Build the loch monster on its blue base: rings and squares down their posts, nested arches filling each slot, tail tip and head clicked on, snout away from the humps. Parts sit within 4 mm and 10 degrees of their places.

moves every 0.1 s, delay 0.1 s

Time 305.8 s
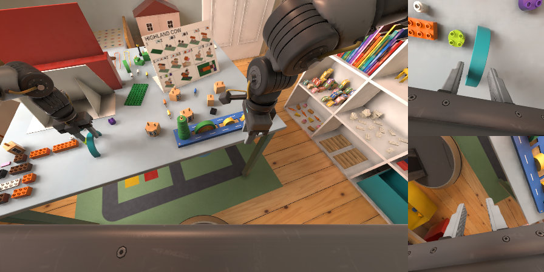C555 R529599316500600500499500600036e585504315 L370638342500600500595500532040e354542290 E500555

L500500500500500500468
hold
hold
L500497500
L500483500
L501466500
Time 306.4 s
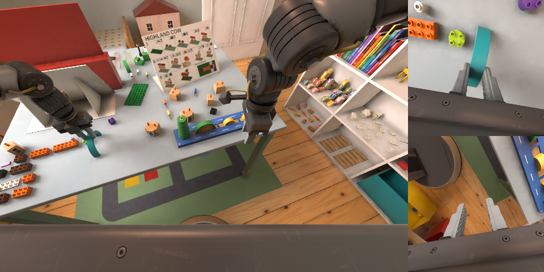C555 R529599316500600500499500600036e585504315 L370638342500600500595500532023e354542290 E500555

L503449500e498473492
L509442501500501500500e503469497
L525447504500508500500e510469505
L543460507499516500500e519467514
L555474509499521500500
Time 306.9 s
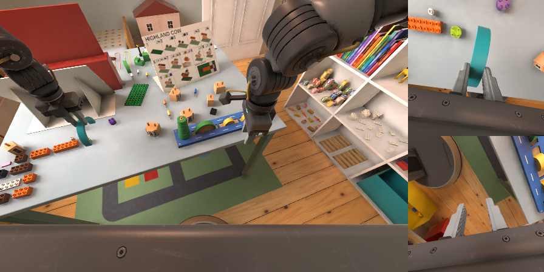C555 R529599317500600500499500600036e585505315 L377614343500600501597500526023e354530288 E500555

L561483510499522500500
L564487510500523500500
L563487510500522500500
L563487510500522499500e539484527
L563487510500522499500e543482526
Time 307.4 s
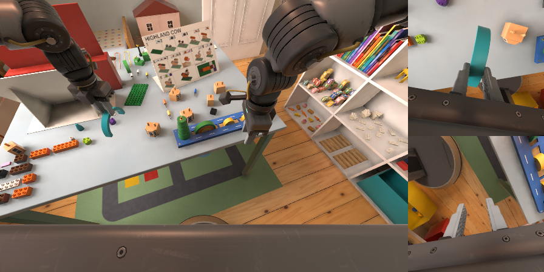C555 R529599316500600500499500600036e585505315 L405606347499600500600501491023e370520301 E500555

L564487510500523500500e549477523
L563487510500523500500e551479521
L563487510500522500500e551485519
L563487510500522499500e551489517
L562488510500522499500
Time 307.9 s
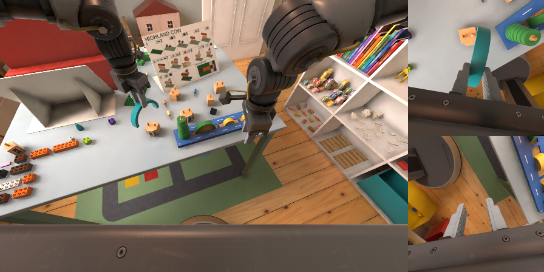C555 R529599316500600500499500600036e585505315 L440598353499600500586500449023e394510313 E500555

L562487510500522500500
L563487510500522500500
L563487510501522500500
L563487510501522499500
L562489510500522500500
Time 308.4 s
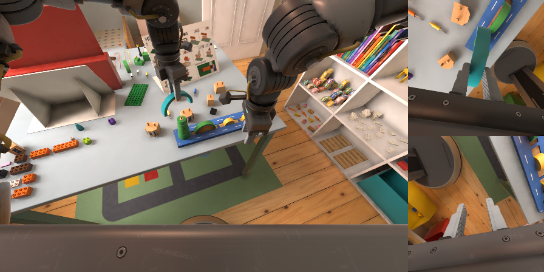C555 R529599316500600500499500600036e585505315 L472592358499600500560500420023e424506319 E500555

L557499509500521500500
L550512508500519500500
L531529505501512499500
L514540503
L502547501
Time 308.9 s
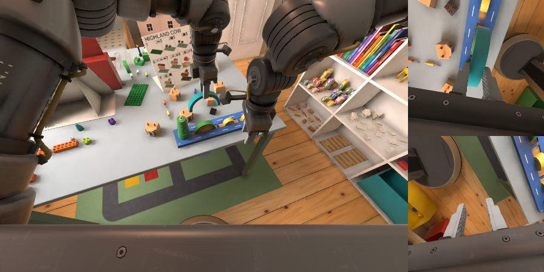C555 R529599316500600500499500600036e584505315 L495598362499600500533500406023e451511318 E500555

L499549500
L499549500
L500547500
L500542500
L499535500
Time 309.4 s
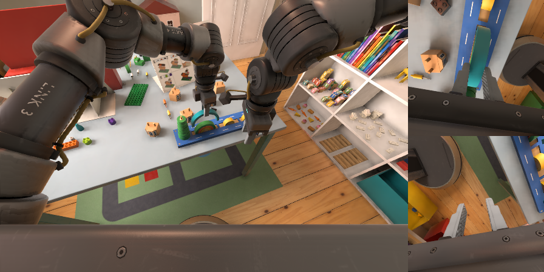C555 R529599316500600500499500600036e585505315 L496622362500600500533500406023e452527323 E500555

L499521500
hold
hold
hold
hold
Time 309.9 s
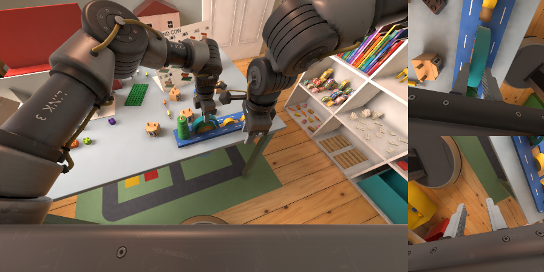C555 R529599316500600500499500600036e585505315 L496630362500600500534500406023e453533325 E500555

L500507499499499501500
L500515499
L501517499e502518502
L500512500e499515502
L500506500e499508501
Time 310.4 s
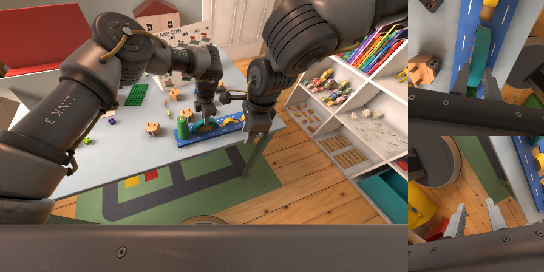C555 R529599316500600500499500600036e585505315 L496635362499600499534500406023e454538325 E500555

hold
hold
hold
L500500500
R500500500 L500500500500500500513
hold
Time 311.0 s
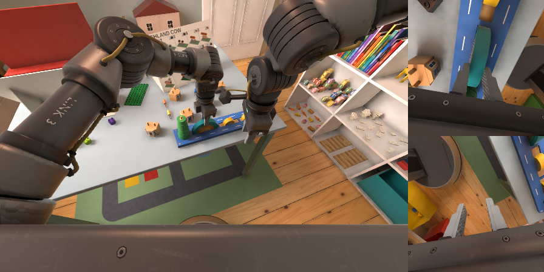C555 R529598316500600500499500600036e585504314 L496635362499600499534500406023e454539325 E500555

hold
hold
L499492499
L499478499
L495463494500501500500
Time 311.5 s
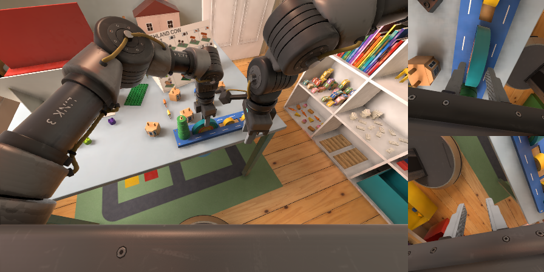C555 R529599316500600500499500600036e585504314 L496635362499600499534499406036e454539325 E500555

L488456484500503500500
L479457473500505500500
L471467464500508500500
L466475458499510500500
L466479456499510500500
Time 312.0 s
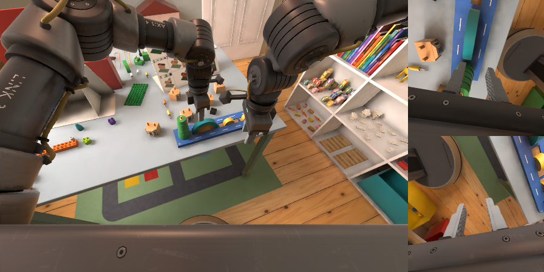C555 R529599317500600500499500600036e585504315 L489615353499600500528501404036e439522325 E500555

L465479454499510500500
L465480454499510500500
L465480455499510500500
L466480456499510500500
L469482460499508500500
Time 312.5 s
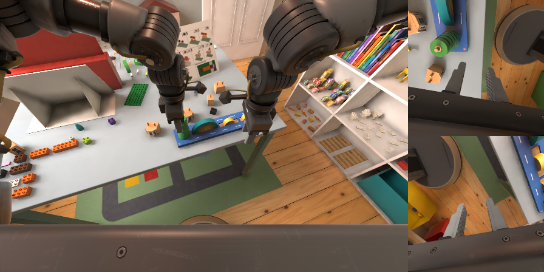C555 R529599317500600500499500600036e585504315 L472605330500600501510501401036e416511320 E500555

L475486467499507500500
L483491478
L493496490499502500500
hold
hold
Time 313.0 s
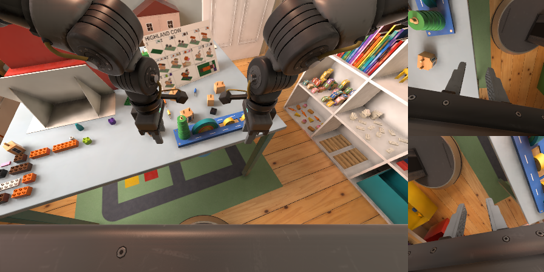C555 R529598317500600500499500600036e585504315 L461599317500600501501501400036e404505314 E500555

L500500499
L499500499 B500500499
B502500494
B504500486
B507500476
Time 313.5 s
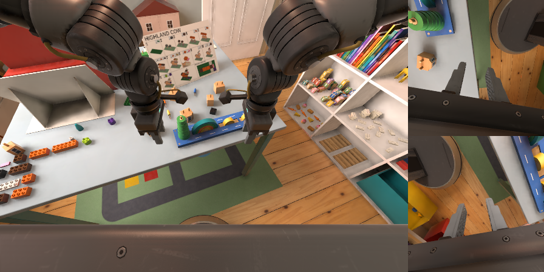C555 R529598317500600500499500600036e586504314 L461599316500600500500500400036e404505315 E500555

B511500466
B514499456
L501500501 B516499448
Le503496499 B518499441
R501500499 B521499434
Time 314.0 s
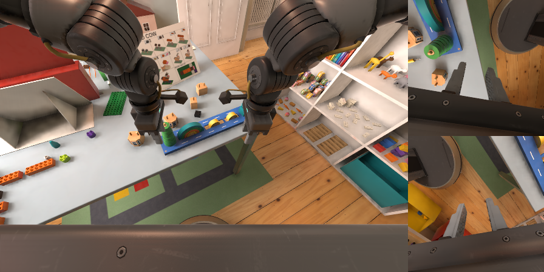C555 R529599316500600500499500600036e585504314 L461599316500600500500500400036e404505314 E500555

L502500500 B522499429
R501500500500501500500 B524498423
B525498420
L501499500500501501500 B525498420
B526498418
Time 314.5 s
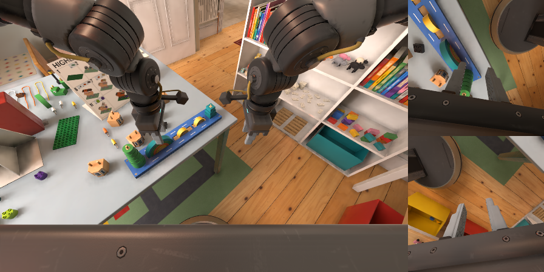C555 R529599316500600500500500600036e588505313 L461599316500600500500500400036e408505318 E500555

B526498418
R501500500 B525498422
B524498424
B523498428
B521498433
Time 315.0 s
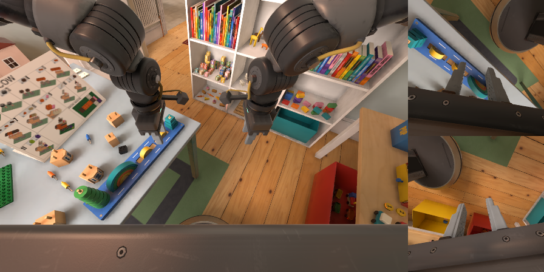C555 R529599316500600500500500600036e588505313 L461599316500600500500500400036e408504317 E500555

B519499440
B516499448
B514499455
L499500499 B511499464
R499500499 B508499475
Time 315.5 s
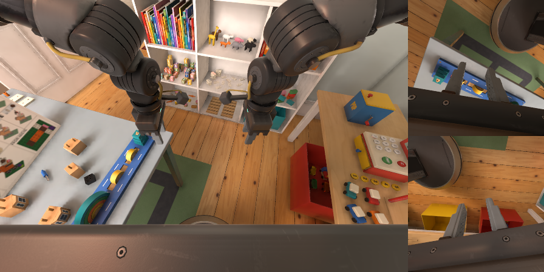C555 R529599316500600500500500600036e585505314 L461599316500600500500500400036e405504314 E500555

B505499485
R498499500500499500500 L498499499500499499500
R498499500
hold
hold
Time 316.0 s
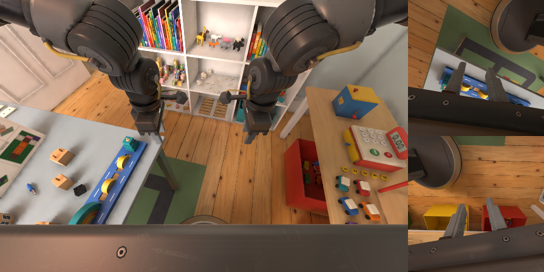C555 R529599317500600500499500600036e585505315 L461599316500600500501500400036e404505314 E500555

hold
hold
hold
B500500500
B499500500
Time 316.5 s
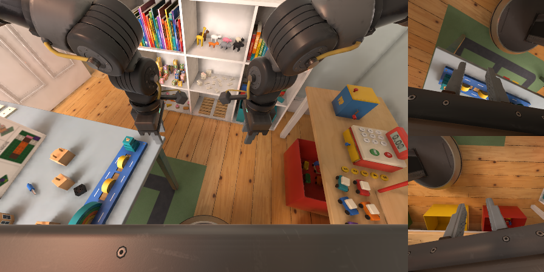C555 R529599317500600500499500600036e585505315 L461599316500600500500500400036e404505314 E500555

B495500499
B490500497
B485500494
B480500491
B474500489
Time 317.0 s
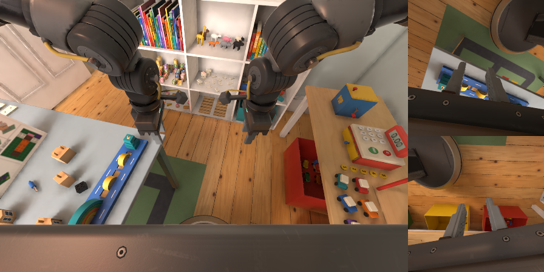C555 R529599316500600500499500600036e585505313 L461599316500600500500500400036e404504312 E500555

B469501487
B465501486
B461501486
B457501486
B451501484
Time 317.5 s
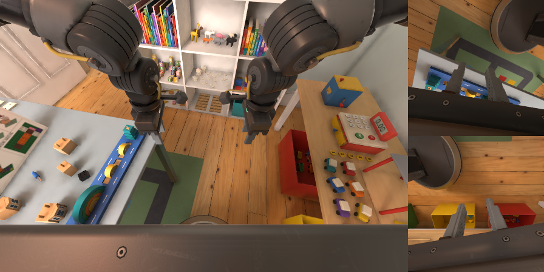C555 R529599317500600500499500600036e585505315 L461599316500600500500500400036e404505314 E500555

B448501484
B444502482
B441502482
B437502483
B434502483
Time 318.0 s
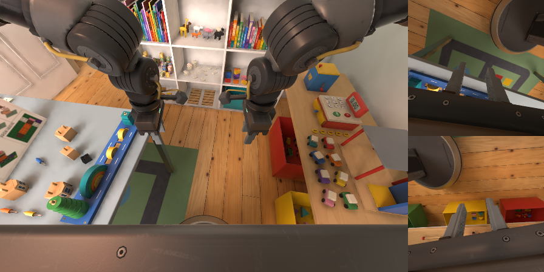C555 R529599317500600500499500600036e586505311 L461599316500600500500500400036e405505311 E500555

B432502481
B430502482
B428502481
B427502481
R500500500 B425502480
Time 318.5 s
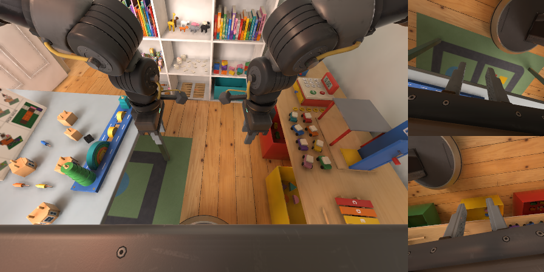C555 R529599317500600500499500600036e585505315 L461599316500600500500500400036e404505314 E500555

B424502480
B424502480
B424502480
B423502479
B424502479
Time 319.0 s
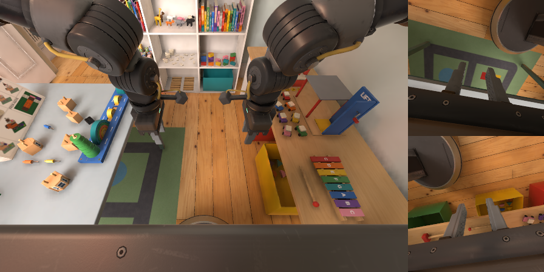C555 R529599317500600500499500600036e585505315 L461599316500600500500500400036e404505314 E500555

B426501480
B427501481
B428501480
B429502479
B432501480
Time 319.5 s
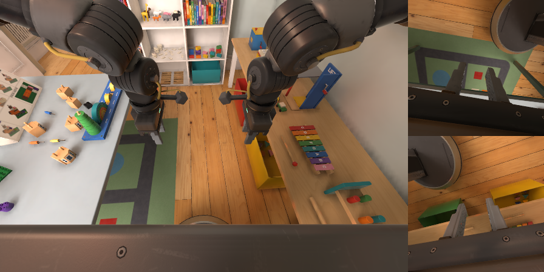C555 R529599317500600500499500600036e586505310 L461599316500600500500500400036e405505311 E500555

B435501482
R499500501 B438501483
B440501482
B443501484
B447501485
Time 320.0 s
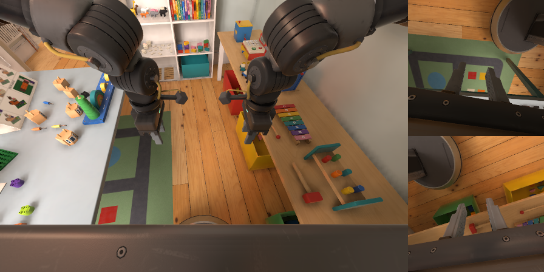C555 R529599317500600500499500600036e585505315 L461599316500600500500500400036e404505314 E500555

B451501487
B455501488
B460501489
B465501491
B469500493
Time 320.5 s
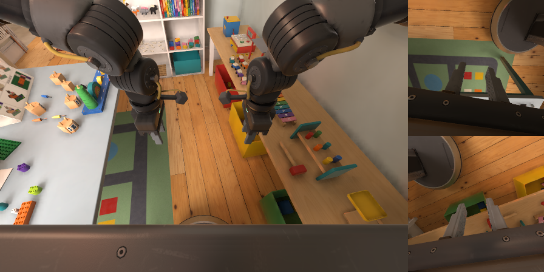C555 R529599317500600500499500600036e585505315 L461599316500600500500500400036e404505314 E500555

B473500494
B479500494
B484500494
B489500495
B494500497
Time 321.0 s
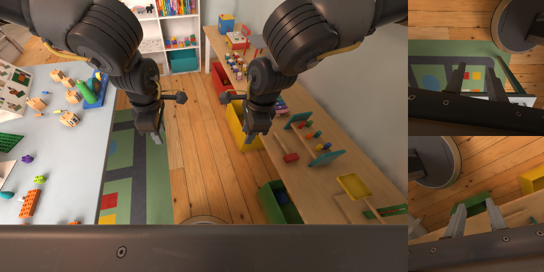C555 R529599317500600500499500600036e585505315 L461599317500600500500500400036e404505314 E500555

B497500497
B496500492
B492500484
B487501476
B482501469
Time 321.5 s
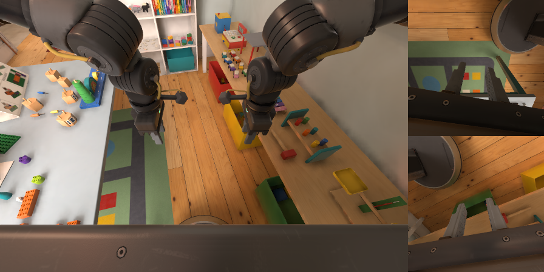C555 R529599316500600500499500600036e586505313 L461599316500600500500500400036e405505313 E500555

L502499498 B478501463
B473501457
R500500499 B469502450
B466502444
R502499498 B463502440
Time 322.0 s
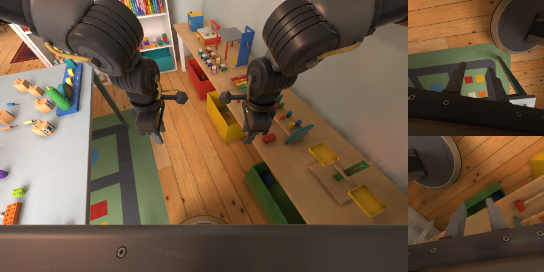C555 R529599316500600500499500600036e587505310 L461599316500600500500500400036e407505314 E500555

L501499499 B460502435
B457503428
B455503423
B453504421
B451504418
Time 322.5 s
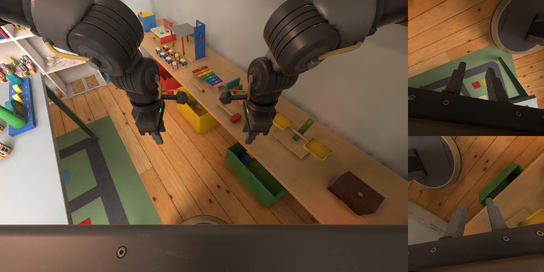C555 R529599316500600500499500600036e585505314 L461599316500600500500500400036e404505314 E500555

L500500500 B450504417
B449504416
B449504416
B449504416
B451504418
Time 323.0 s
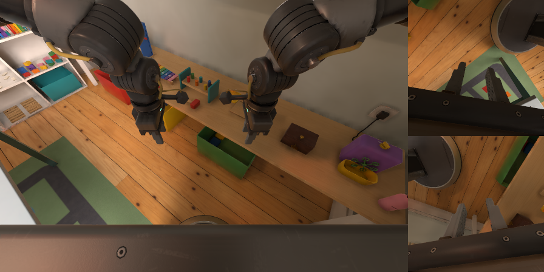C555 R529599316500600500499500600036e585505314 L461599317500600500500500400036e404505314 E500555

B452504419
B453504421
B456504426
B458504430
B460503435
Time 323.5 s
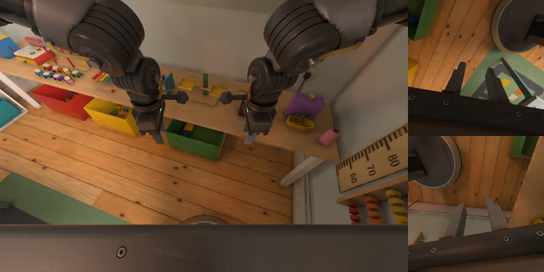C555 R529599317500600500499500600036e585505315 L461599317500600500500500400036e404505314 E500555

L498500500 B463503441
B468503447
B471502452
B475502462
B479502469
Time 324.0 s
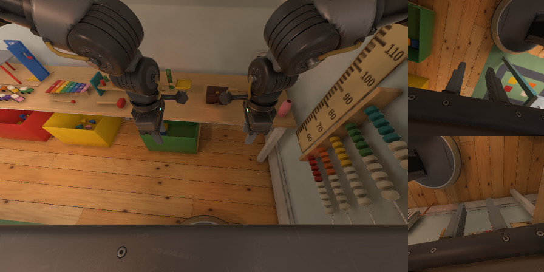C555 R529599317500600500499500600036e585505315 L461599317500600500500500400036e404505314 E500555

R498500501 B483501475
L499500500 B488501484
R498500501 B493501489
hold
L499501501
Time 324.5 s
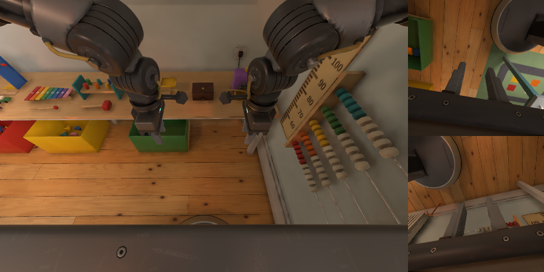C555 R529599317500600500499500600036e585505315 L461599317500600500500500400036e404505314 E500555

hold
hold
hold
hold
hold
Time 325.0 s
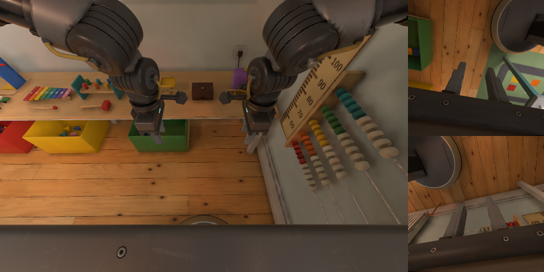C555 R529599317500600500499500600036e585505315 L461599316500600500500500400036e404505314 E500555

hold
hold
hold
B500500500
B498500500
B495500500
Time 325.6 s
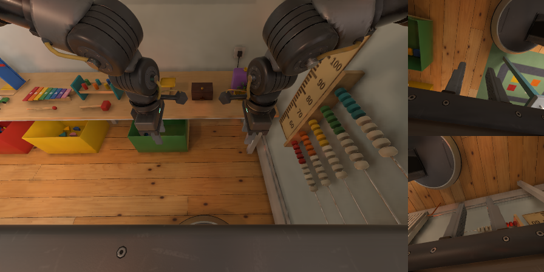C555 R529599317500600500499500600036e585505315 L461599316500600500500500400036e404505314 E500555

B490500502
B486500503
B482500505
B479500506
B475500507
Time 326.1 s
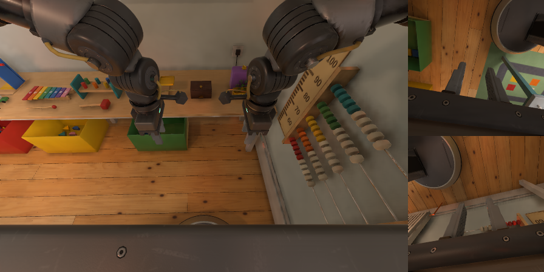C555 R529599317500600500499500600036e585505313 L461599316500600500500500400036e404505313 E500555

B471499508
B468499509
B464499508
B460499507
B457499507
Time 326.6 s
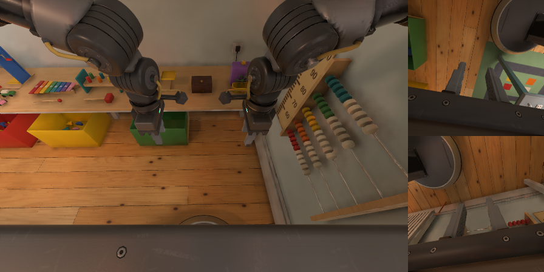C555 R529599316500600500499500600036e585505314 L461599316500600500500500400036e404505314 E500555

B453499506
B450498506
B447498505
B444498503
B441499501
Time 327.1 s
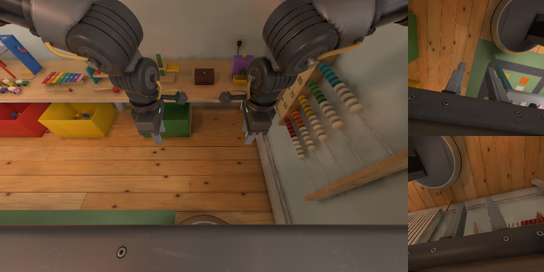C555 R529599317500600500499500600036e585505312 L461599316500600500500500400036e404505311 E500555

B439499501
B437499501
B435499502
B433499501
B430499501
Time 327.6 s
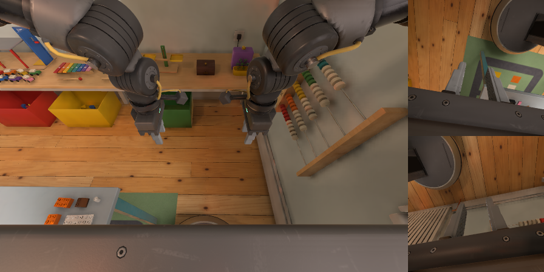C555 R529599317500600500499500600036e585505311 L461599316500600500500500400036e404505310 E500555

B427499501
B427499501
B425499501
B425499501
B425499501
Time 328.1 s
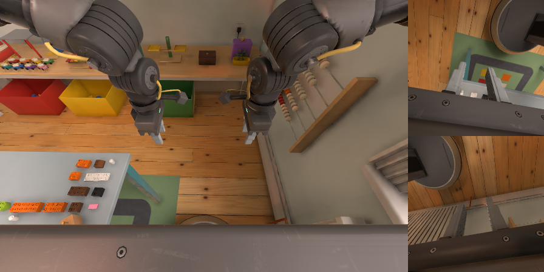C555 R529599317500600500499500600036e585505315 L461599316500600500500500400036e404505314 E500555

B423499501
B423499501
B421500501
B422500501
B422499503
